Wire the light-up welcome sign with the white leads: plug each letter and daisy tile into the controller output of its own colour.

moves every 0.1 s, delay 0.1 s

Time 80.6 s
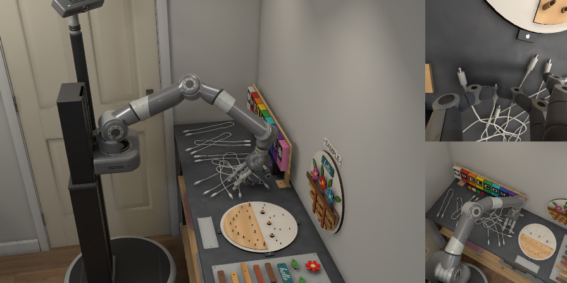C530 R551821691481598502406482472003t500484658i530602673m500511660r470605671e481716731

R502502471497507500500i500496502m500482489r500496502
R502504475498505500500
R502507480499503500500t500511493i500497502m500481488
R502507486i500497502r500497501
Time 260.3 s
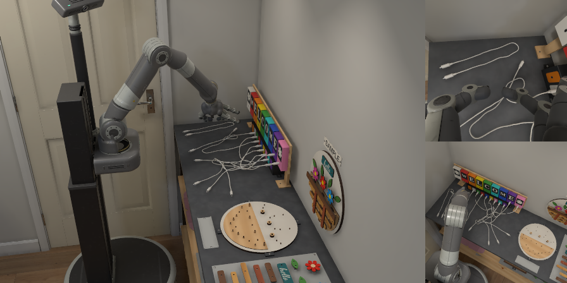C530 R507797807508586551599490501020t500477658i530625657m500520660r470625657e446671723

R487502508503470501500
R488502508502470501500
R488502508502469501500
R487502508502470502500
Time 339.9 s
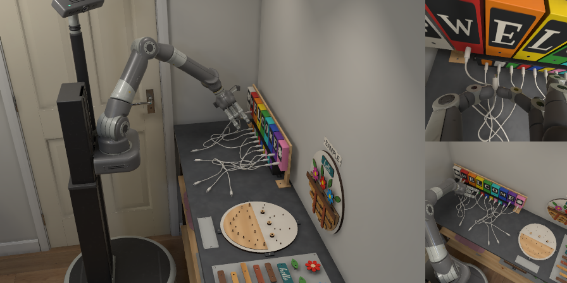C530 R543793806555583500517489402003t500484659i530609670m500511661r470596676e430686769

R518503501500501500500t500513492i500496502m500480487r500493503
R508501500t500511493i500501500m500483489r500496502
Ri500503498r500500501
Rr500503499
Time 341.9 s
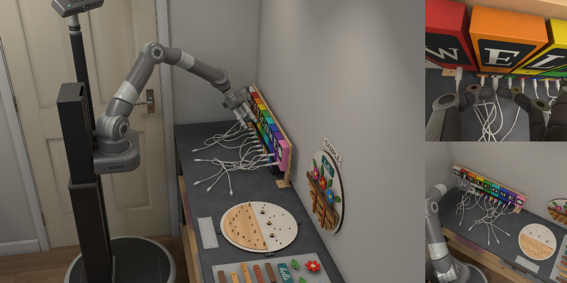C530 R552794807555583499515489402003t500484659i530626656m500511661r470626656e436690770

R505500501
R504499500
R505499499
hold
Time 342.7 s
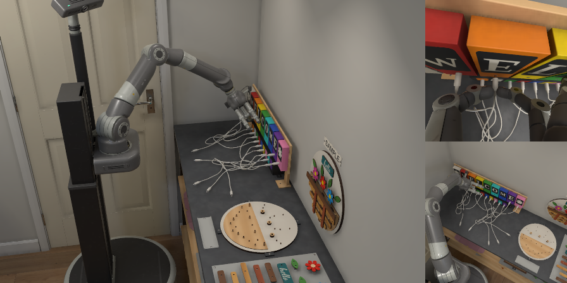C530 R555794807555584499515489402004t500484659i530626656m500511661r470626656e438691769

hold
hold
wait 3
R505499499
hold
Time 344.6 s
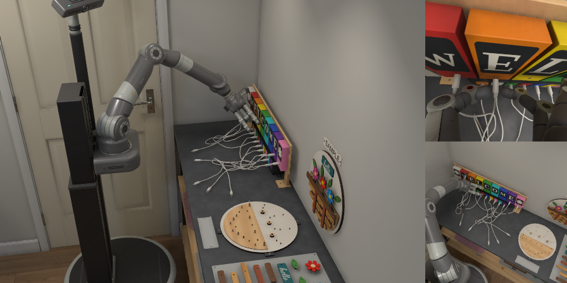C530 R556797807565576502513491401020t500477658i530626656m500520660r470626656e433693774

R500501499500500498500i500499501
hold
Rt500501500
Rt500505500m500496500
Rt500506500m500495500
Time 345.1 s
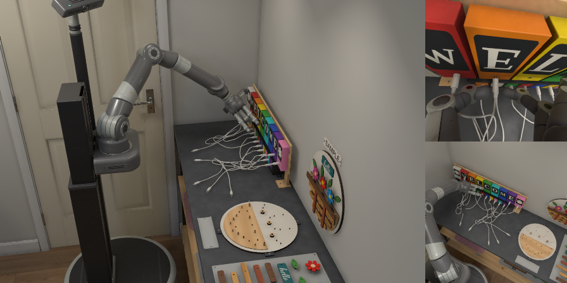C530 R556797807567574502513491401022t500476658i530625657m500521660r470625656e430694776

Rm500495500
Rt500504500m500495500
Rt500503500m500495500
R500500499t500503500m500495500
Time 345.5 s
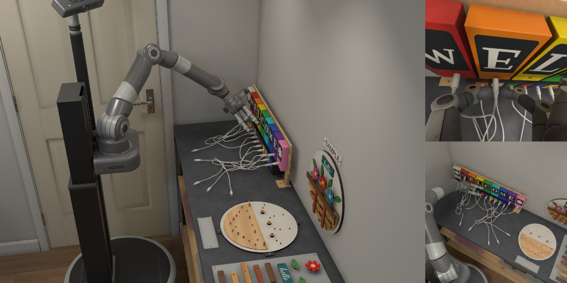C530 R556797807567574502513491401011t500481658i530625657m500516660r470625656e430694776

Rt500499499m500499499
Rt500506495i500497502m500489493r500496504
Rt500513491i500494505m500478485r500493506
Rt500518488i500493506m500472480r500493506
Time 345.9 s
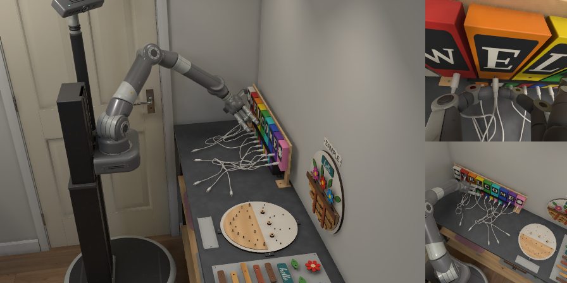C530 R556797807567574502513491401007t500482658i530624657m500513660r470625657e430694776

Ri500492506m500474482r500492506
Rt500519488i500492506m500473481r500492506
Ri500492506r500492506
Ri500492505r500492505
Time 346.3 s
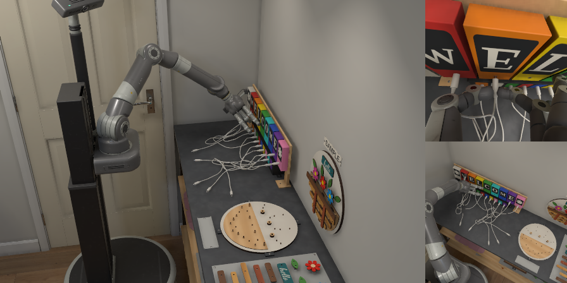C530 R556797807567574502513491401005t500484657i530614665m500512659r470614666e430694776

R499500500i500492505r500492505
R500500500i500507495r500509494
R500500500500500500500i500516487m500472480r500517487
Ri500516487r500514489
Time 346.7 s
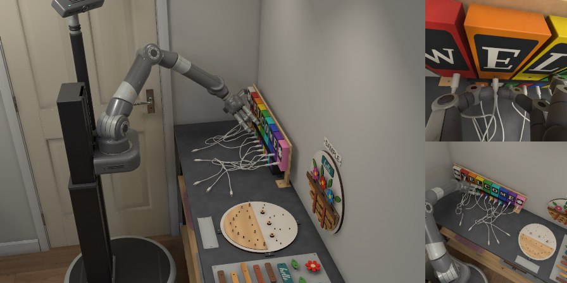C530 R556797807567574502512491401005t500484657i530611667m500512659r470609669e430694777

Ri500513488
Ri500504496r500506494
Ri500500501
Rr500506494
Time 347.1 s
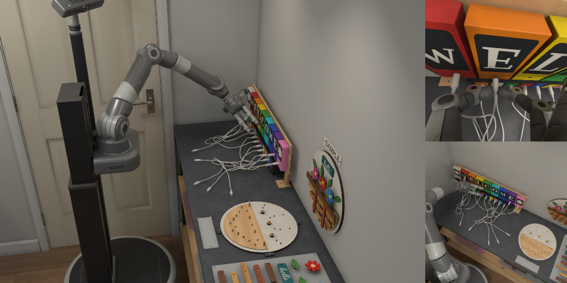C530 R555797807567574502512491401005t500484657i530628653m500512659r470620662e430694777

hold
hold
hold
R501499500
R502498500
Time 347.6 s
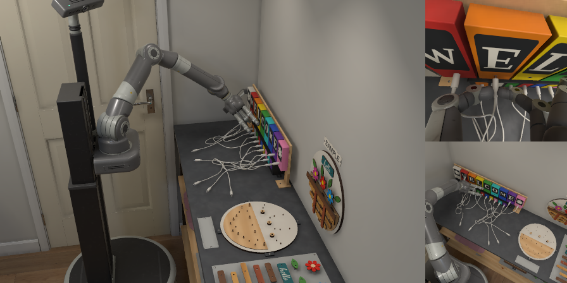C530 R556797807567574502512491401005t500484657i530625657m500512659r470620661e430694777

R505498500
R509498500
R512497499
R514497499
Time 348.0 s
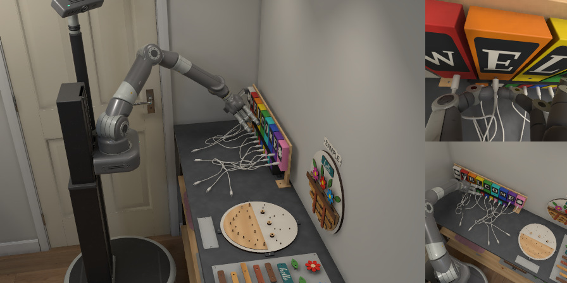C530 R556797807567574502512491401005t500484657i530625657m500512659r470620661e431695776

R513497499
R509501498
R508501498i500503497r500507494
R507500498i500506494
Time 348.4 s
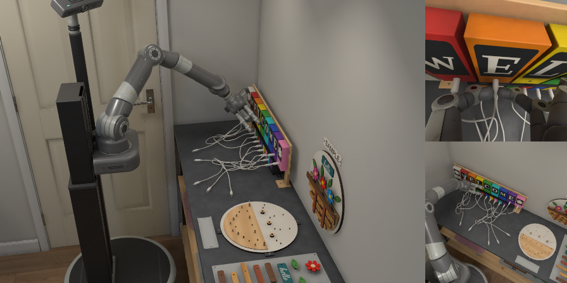C530 R557796808567574502512491401005t500484657i530625656m500512659r470620661e432695776

hold
hold
R504500499t500510494i500499500m500484491r500500499
R502500499t500500501i500497503m500499500r500498502
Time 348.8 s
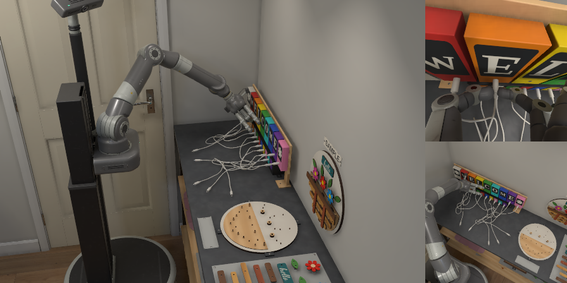C530 R557796808567574502513491401005t500484657i530631651m500512659r470626656e432695776

R501500500t500498500i500497503m500501500
R500499500t500497500i500497503m500503500
R494495499500500501500t500496500i500499501m500503500
R485488497500499502500t500494500i500499501m500507500r500501499
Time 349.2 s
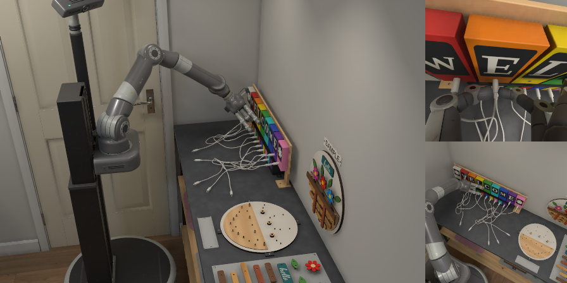C530 R557796807567574502512491401009t500481657i530627655m500514660r470623659e431695776

R476482496499498505500i500499501r500501499
R471481494498497509500t500498500
R469482493498493511500r500502498
R468483491497489512500i500499501
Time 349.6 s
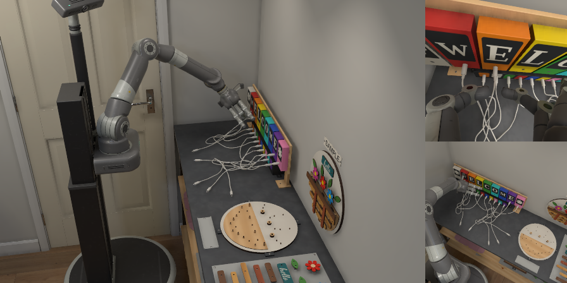C530 R546789806560580503517491402020t500477657i530626656m500520660r470622659e427685770

R468486489497483511500
R470490488497478509500i500499501r500503497
R474493487498475507500
R476496487498473505500
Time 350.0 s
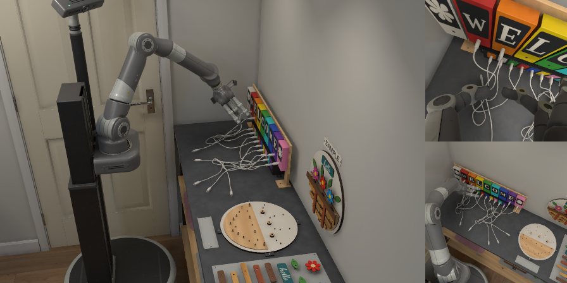C530 R532783801546588514545491411020t500477657i530625656m500521660r470622659e427672751

R477496487498472504500
R477496488497471504500r500504496
R478497488497470503500
R479499488498470503500
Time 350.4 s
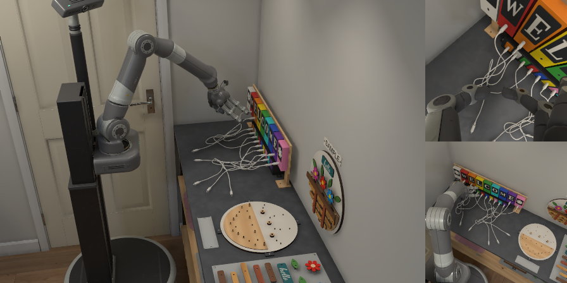C530 R521782796533591527579490439020t500477657i530625657m500521660r470622659e430665733

R481502488499470502500
R485503490500469501500
R488505492501469501500
R491507493503469501500e523507477
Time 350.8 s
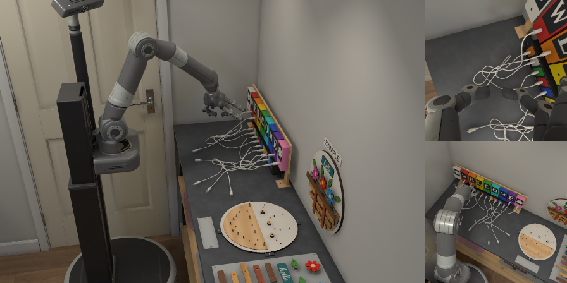C530 R513783792516592537598490481020t500477657i530625657m500521660r470622659e433664722

R492508494504469501500
R493509493504469501500
R493509494503469502500
R493509495503469502500
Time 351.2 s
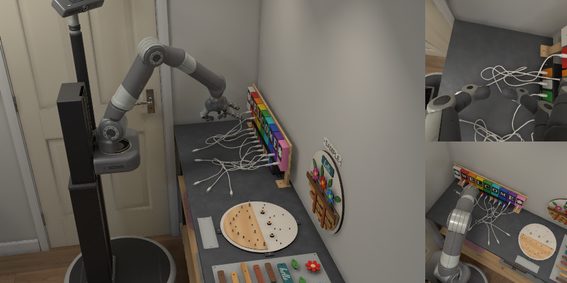C530 R508787789493589544594491534020t500477657i530625657m500521660r470622659e445670712

R493509495504469502500
R493508495503469502500
R493508495503469503500
R492509496502469503500
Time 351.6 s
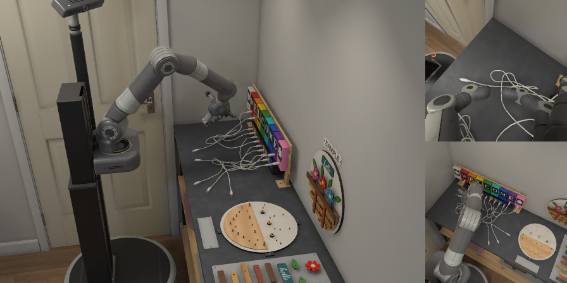C530 R505790787473587541572490569020t500477657i530625657m500521660r470622659e455676709

R492509496502470503500
R492508497502470503500
R492508497501469503500
R491509497500469503500
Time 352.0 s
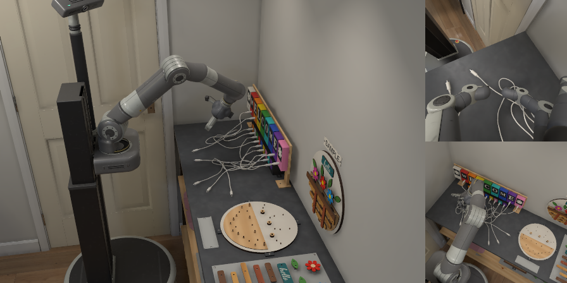C530 R501793785453584526533489594020t500477657i530625657m500521660r470622659e466687710

R491509497500469503500
R491508497500469504500
R491510497499471504500
R490512497499473503500
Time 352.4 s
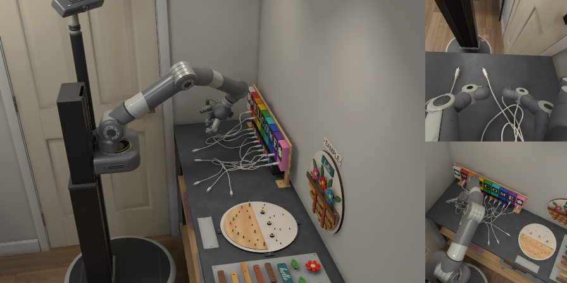C530 R496798782441581498482489598020t500477657i530625657m500521660r470622659e474699721

R490516497499477502500
R490521496499483501500
R491528496499490501500
R491532496499495500500
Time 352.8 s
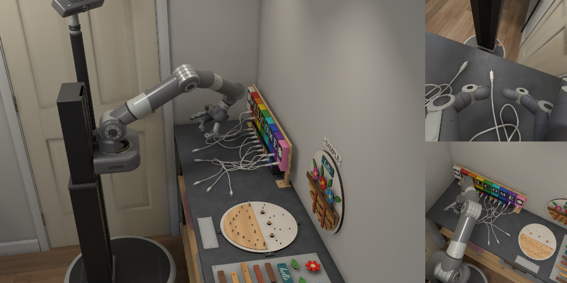C530 R493805781442580482457489590020t500477657i530625657m500521660r470622659e476703726

R494524496
R497509498
hold
R500499500
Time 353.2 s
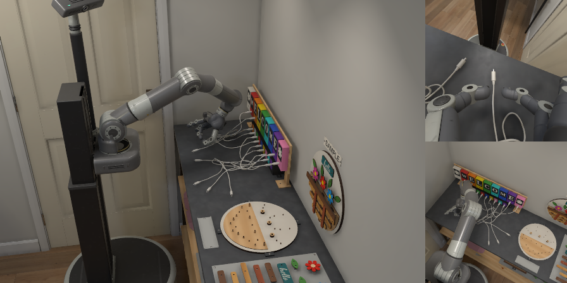C530 R490813779443579480455490589020t500477657i530625657m500521660r470622659e477707728

R500500500
R495506497500499500500
R488515493500497500500
R486519492500497500500
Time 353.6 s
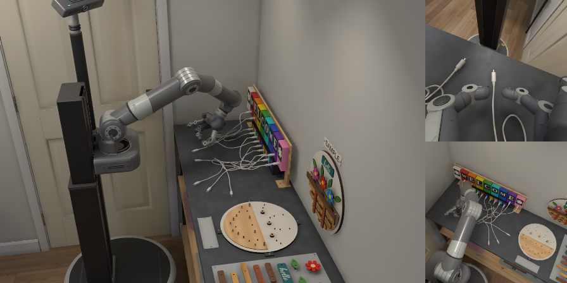C530 R489816778443579479454490588020t500477657i530625657m500521660r470622659e477707727

R489517494500498500500
R493515495
R496515497500499500500
R498510499
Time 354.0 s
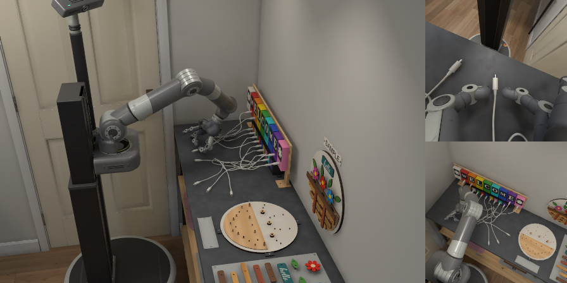C530 R484823776443579478452490587020t500477657i530625657m500521660r470622659e478708727

hold
R500501500r500502498
Rr500503498
Rt500501501m500499500r500503497
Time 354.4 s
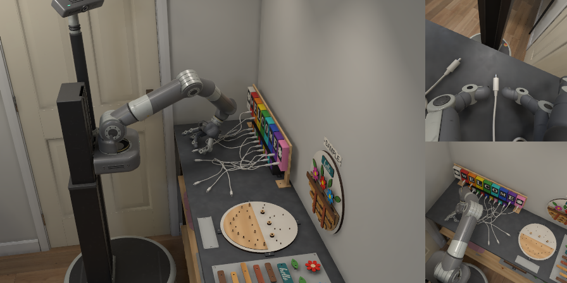C530 R484825776443579478451490587020t500477657i530625657m500521660r470622659e479709727

Rt500504501m500496500r500502498
Rt500504501
R499501501t500504501m500496501
Rt500503500m500496500
